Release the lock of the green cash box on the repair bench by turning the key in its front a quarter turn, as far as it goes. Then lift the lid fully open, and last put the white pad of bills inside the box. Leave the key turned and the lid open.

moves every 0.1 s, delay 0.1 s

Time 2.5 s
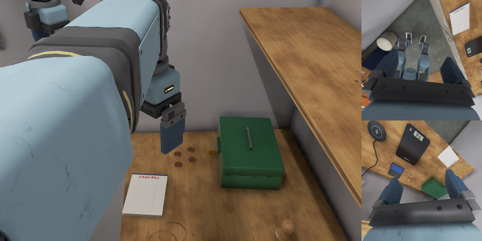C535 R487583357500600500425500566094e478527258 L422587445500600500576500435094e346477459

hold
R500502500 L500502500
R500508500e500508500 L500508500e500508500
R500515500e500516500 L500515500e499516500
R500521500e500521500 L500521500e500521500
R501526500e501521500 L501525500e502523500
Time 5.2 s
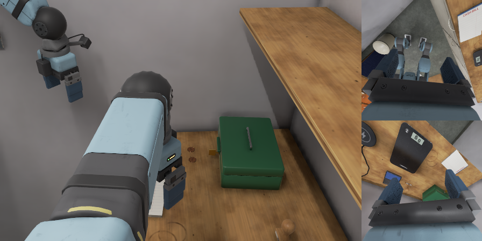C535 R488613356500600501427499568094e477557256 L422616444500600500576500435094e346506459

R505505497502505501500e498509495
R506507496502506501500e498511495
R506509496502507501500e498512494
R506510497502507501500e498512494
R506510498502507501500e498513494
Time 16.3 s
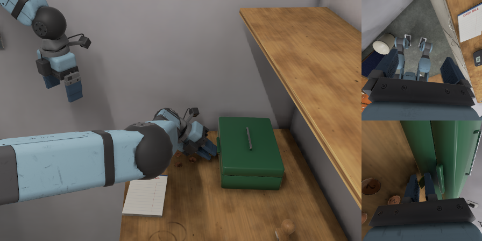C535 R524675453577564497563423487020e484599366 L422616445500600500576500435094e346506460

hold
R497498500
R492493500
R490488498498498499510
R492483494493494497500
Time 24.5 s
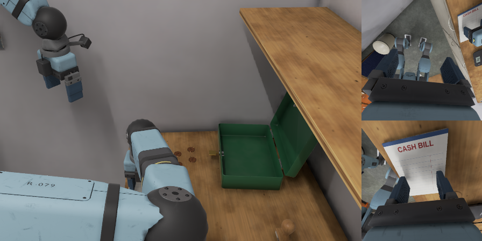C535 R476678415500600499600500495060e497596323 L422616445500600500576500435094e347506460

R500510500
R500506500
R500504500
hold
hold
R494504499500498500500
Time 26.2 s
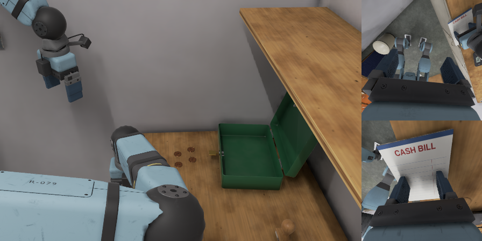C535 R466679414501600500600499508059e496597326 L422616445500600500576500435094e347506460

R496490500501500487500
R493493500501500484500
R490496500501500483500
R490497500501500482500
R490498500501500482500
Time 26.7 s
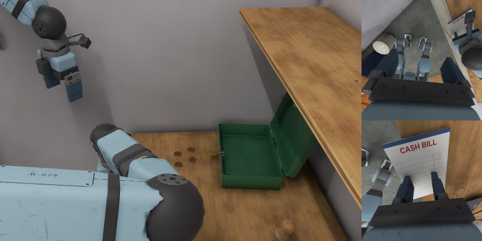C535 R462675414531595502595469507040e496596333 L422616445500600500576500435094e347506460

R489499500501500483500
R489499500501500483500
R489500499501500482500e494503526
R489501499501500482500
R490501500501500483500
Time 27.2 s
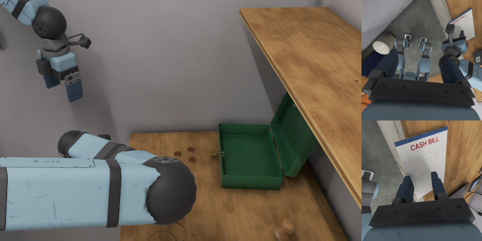C535 R456675414560580504579439506040e492598346 L422616445500600500576500435094e347506460

R490502500501500483500e489502532
R490503500501500484500e488496536
R493501500501500490500e491496525
R498500500500500496500
hold
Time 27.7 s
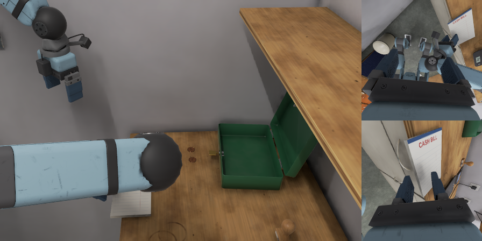C535 R452675414577564506564423505040e488598359 L422616445500600500576500435094e347506460

hold
R507507499
R514513499500501500500
R516514500
R514510500
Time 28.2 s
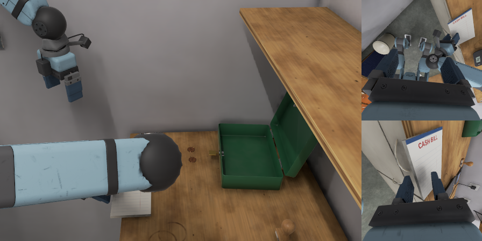C535 R456679413577564505564423505040e488599357 L422616445500600500576500435094e347506460

R510502500
R506493501500500500490
R504483501
R504477500500500500460
R506475500
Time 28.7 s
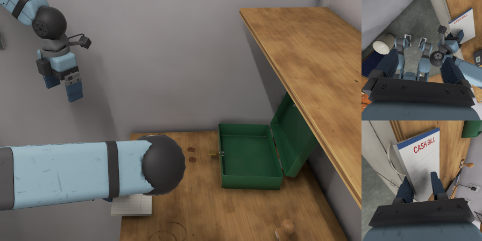C535 R460676414577564505564423505020e490595354 L422616445500600500576500435094e347506460

R506479500
R504489500
hold
R500501500
hold
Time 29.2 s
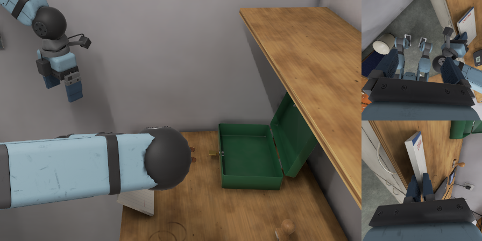C535 R463668414577563505563422504009e492591352 L422616445500600500576500435094e347506460

R501500500
R507492500500500502500
R516484502500501503500
R529480505500502503500
R539479509500503502500e507477483
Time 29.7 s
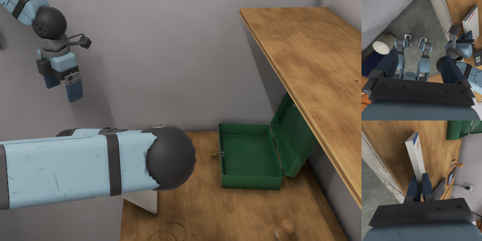C535 R470662415575566504565424504008e494586347 L422616445500600500576500435094e347506460

R542480513500503502500
R542482517500502502500
R541483521500502502500
R538483525500503502500
R534481530500503501500
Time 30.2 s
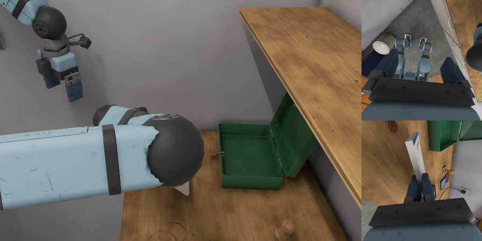C535 R495651427572569499569428500008e496578343 L422616444500600500576500435094e347506460

R529481532500502501500
R523483529500502501500
R515487523501501501500
R507492513
R502497504500500500500
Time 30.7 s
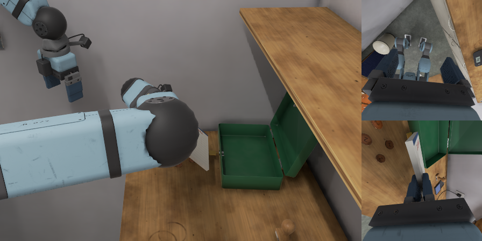C535 R504645439571571498571429498008e494575349 L422616445500600500576500435094e347506460

hold
hold
R512500504e499497503
R527500509
R539499513
R546501513
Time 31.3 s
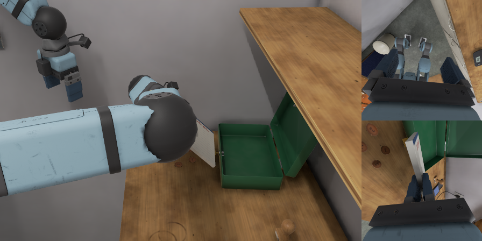C535 R514645442571571497571429498008e493575351 L422616445500600500576500435094e347506460

R550502512
R551504511
R551508508
R549514506
R544523504
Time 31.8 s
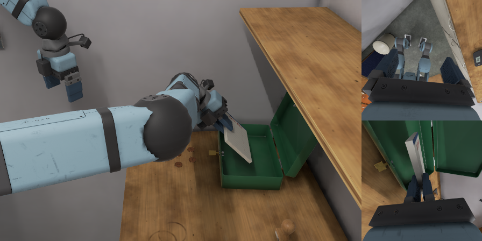C535 R539648447570571497571430498008e491581357 L422616445500600500576500435094e347506460

R538531502
R525530500
R512526500
R504517500
R500510500500500500517
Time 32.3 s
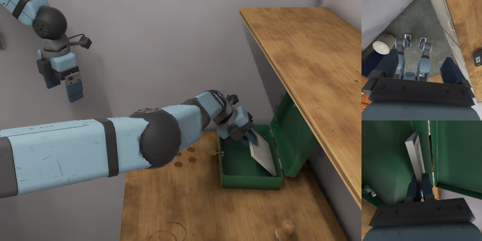C535 R553663448571571497571429498008e486592364 L422616445500600500576500435094e347506460

R500504500
hold
hold
hold
hold
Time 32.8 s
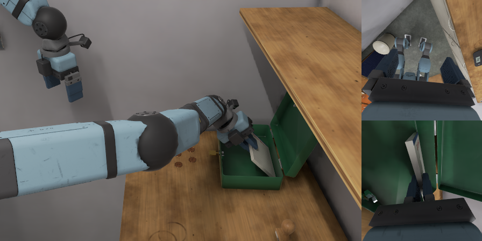C535 R553664449570571497571429498012e486592364 L422616445500600500576500435094e347506460

hold
hold
R500501499500500500518
R500503499500500503500
R500506500500500506516
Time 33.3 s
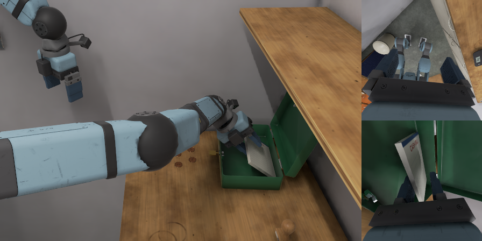C535 R553664448570571497571430498043e486593364 L422616445500600500576500435094e347506460

R501510501501500508500
R501513500501500510504
R501514499501500510500
R500516500500500510500
R499514500500500508500
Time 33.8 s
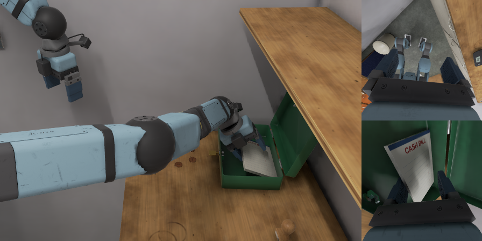C535 R553671448555583498583445497064e484598367 L422616445500600500576500435094e347506460

R499511500501500507500
R497508500501500509500
R495505500500500512500
R494504501500500514500
R493504500501500513500
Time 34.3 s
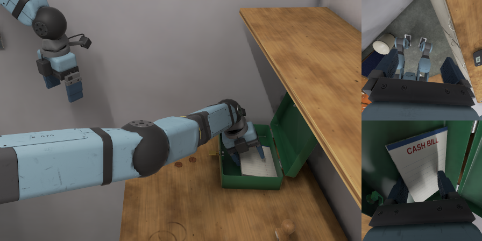C535 R552676448537593498593463497064e480601371 L422616445500600500576500435094e347506460

R495502500501500508500
hold
hold
hold
R498490501
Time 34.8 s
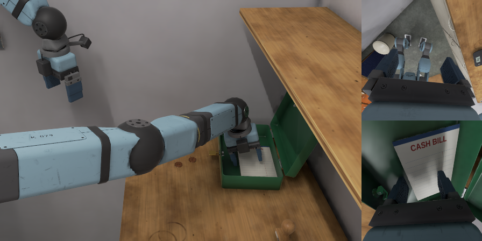C535 R550676448531595499595469497064e479602372 L422616445500600500576500435094e347506460

R496479501
R493467500
R487460500499500500530
R482458501
R477460501500500500500
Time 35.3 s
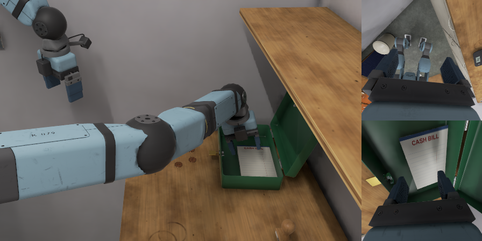C535 R545659449531595498595469497065e487591362 L422616445500600500576500435094e347506460

R472463501
R468467501e509477485
R464472502
R463476502
R468484502
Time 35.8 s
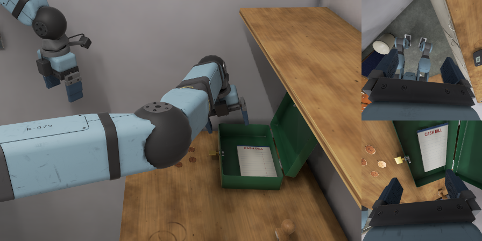C535 R529643449532595499595468497094e492580353 L422616445500600500576500435094e347506460

R476490501
R487496501
R496499501
hold
hold
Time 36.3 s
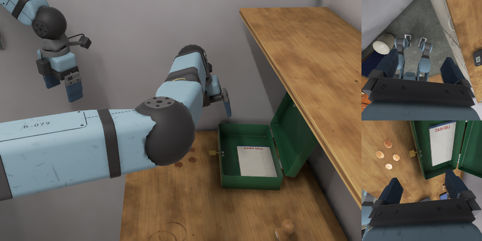C535 R520639450531595499595469497094e493578352 L422616445500600500576500435094e347506460

hold
hold
hold
hold
hold
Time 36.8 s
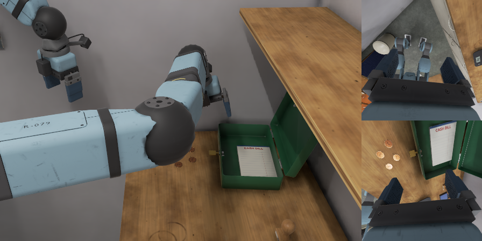C535 R520639450531595499595469497094e493578352 L422616445500600500576500435094e347506460

hold
hold
hold
hold
hold
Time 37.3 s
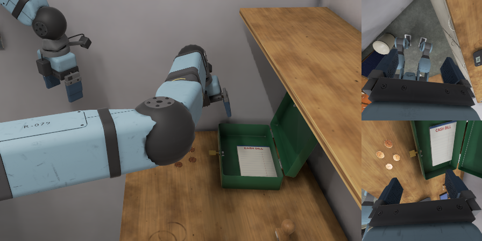C535 R520639450531595499595469497094e493578352 L422616445500600500576500435094e347506460

done
